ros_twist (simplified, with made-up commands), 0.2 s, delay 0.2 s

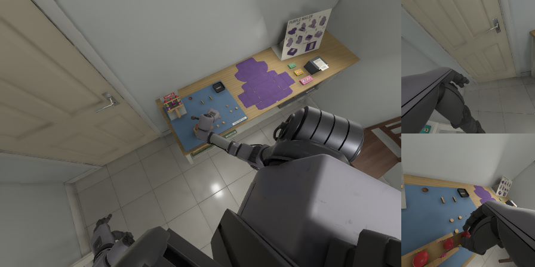R 338 -409 986, 0 0 -100, 9 -100 0, 14, tips 15 33 124, 22 62 125, 5 62 125, -12 43 56, -28 40 51. L 390 290 1165, 0 0 -100, -100 0 0, 96, tips 15 12 123, 26 -105 124, 5 -106 125, -16 -106 122, -40 -102 103. Base. Camera 187 -45 1861, 16 -27 -95, -86 -51 0

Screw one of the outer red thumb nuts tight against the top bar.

right_twist: {linear: {x: -0.001, y: 0.000, z: 0.041}, angular: {x: 0.00, y: 0.00, z: 0.00}}
right_gripper: {position: 0.028}
right_thumb: {thumb_x: 0.000, thumb_y: -0.008, thumb_z: 0.000}
right_index: {index_x: 0.000, index_y: 0.011, index_z: 0.000}
right_middle: {middle_x: 0.000, middle_y: 0.007, middle_z: 0.000}
right_ring: {ring_x: -0.001, ring_y: -0.012, ring_z: 0.027}
right_little: {little_x: 0.003, little_y: -0.008, little_z: 0.025}
left_twist: {linear: {x: 0.000, y: 0.000, z: 0.000}, angular: {x: 0.00, y: 0.00, z: 0.00}}
left_gripper: {position: 0.096}
left_thumb: {thumb_x: 0.000, thumb_y: 0.000, thumb_z: 0.000}
left_index: {index_x: 0.000, index_y: 0.000, index_z: 0.000}
left_middle: {middle_x: 0.000, middle_y: 0.000, middle_z: 0.000}
left_ring: {ring_x: 0.000, ring_y: 0.000, ring_z: 0.000}
left_little: {little_x: 0.000, little_y: 0.000, little_z: 0.000}
cmd_vel: {linear: {x: 0.000, y: 0.000}, angular: {z: 0.00}}
